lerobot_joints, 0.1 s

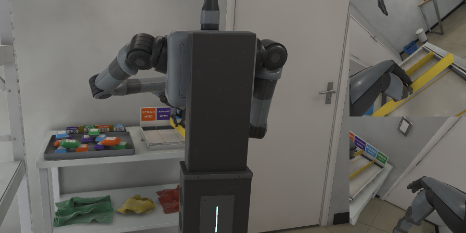R joints 9 -3 14 143 3 -114 -10, 424 -315 252, 0 0 -100, 100 0 0, 96, tips 17 -13 122, 29 106 123, 6 107 125, -18 107 121. L joints 42 45 -54 102 78 -57 -31, 529 41 77, -1 0 -100, -14 99 0, 0, tips 17 -39 123, 24 -54 124, 6 -53 124, -13 -42 57. Torso joints 759. Base. Camera -1057 233 511, 97 -11 -24, -10 -99 2
{"right_j1.pos": 8.7, "right_j2.pos": -2.9, "right_j3.pos": 13.9, "right_j4.pos": 143.3, "right_j5.pos": 3.1, "right_j6.pos": -114.5, "right_j7.pos": -10.1, "right_grip.pos": 100, "right_thumb_x.pos": 16.8, "right_thumb_y.pos": -12.7, "right_thumb_z.pos": 121.9, "right_index_x.pos": 29.1, "right_index_y.pos": 106.0, "right_index_z.pos": 123.5, "right_middle_x.pos": 5.6, "right_middle_y.pos": 107.0, "right_middle_z.pos": 124.6, "right_ring_x.pos": -18.0, "right_ring_y.pos": 106.8, "right_ring_z.pos": 121.1, "left_j1.pos": 41.6, "left_j2.pos": 44.8, "left_j3.pos": -54.4, "left_j4.pos": 101.6, "left_j5.pos": 78.0, "left_j6.pos": -56.7, "left_j7.pos": -31.4, "left_grip.pos": 0, "left_thumb_x.pos": 16.7, "left_thumb_y.pos": -38.8, "left_thumb_z.pos": 122.8, "left_index_x.pos": 24.1, "left_index_y.pos": -53.9, "left_index_z.pos": 124.2, "left_middle_x.pos": 5.6, "left_middle_y.pos": -53.3, "left_middle_z.pos": 124.1, "left_ring_x.pos": -13.5, "left_ring_y.pos": -42.1, "left_ring_z.pos": 57.0, "t1.pos": 759.2, "forward.pos": 0.0, "left.pos": 0.0, "turn_left.pos": 0.0}

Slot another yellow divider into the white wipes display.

{"right_j1.pos": 8.7, "right_j2.pos": -2.9, "right_j3.pos": 13.9, "right_j4.pos": 143.3, "right_j5.pos": 3.1, "right_j6.pos": -114.5, "right_j7.pos": -10.1, "right_grip.pos": 100, "right_thumb_x.pos": 16.8, "right_thumb_y.pos": -12.7, "right_thumb_z.pos": 121.9, "right_index_x.pos": 29.1, "right_index_y.pos": 105.9, "right_index_z.pos": 123.5, "right_middle_x.pos": 5.6, "right_middle_y.pos": 107.0, "right_middle_z.pos": 124.6, "right_ring_x.pos": -18.0, "right_ring_y.pos": 106.8, "right_ring_z.pos": 121.1, "left_j1.pos": 40.7, "left_j2.pos": 44.0, "left_j3.pos": -52.3, "left_j4.pos": 98.3, "left_j5.pos": 83.6, "left_j6.pos": -55.6, "left_j7.pos": -39.3, "left_grip.pos": 0, "left_thumb_x.pos": 19.8, "left_thumb_y.pos": -59.2, "left_thumb_z.pos": 113.6, "left_index_x.pos": 23.1, "left_index_y.pos": -42.0, "left_index_z.pos": 119.3, "left_middle_x.pos": 5.6, "left_middle_y.pos": -43.2, "left_middle_z.pos": 118.9, "left_ring_x.pos": -13.3, "left_ring_y.pos": -41.3, "left_ring_z.pos": 57.5, "t1.pos": 759.2, "forward.pos": 0.0, "left.pos": 0.0, "turn_left.pos": 0.0}
